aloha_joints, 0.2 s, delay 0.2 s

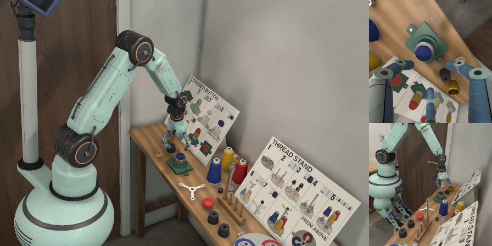R joints 0 29 110 0 25 -89, 491 -3 103, 15 0 -99, 1 100 0, 75, tips 0 -46 146, 38 22 145, -41 23 146. Torso joints 287. Base. Camera -537 -894 1051, 65 55 -52, 68 -73 8
[0.006, 0.498, 1.921, -0.003, 0.445, -1.561, 0.53, 0.000, -0.046, 0.146, 0.038, 0.022, 0.145, -0.041, 0.023, 0.146, 0.287, 0.000, 0.000, 0.000]

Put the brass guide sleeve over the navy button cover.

[-0.137, 0.559, 1.825, -0.048, 0.384, -1.520, 0.57, 0.000, -0.049, 0.147, 0.041, 0.024, 0.146, -0.042, 0.024, 0.147, 0.287, 0.000, 0.000, 0.000]
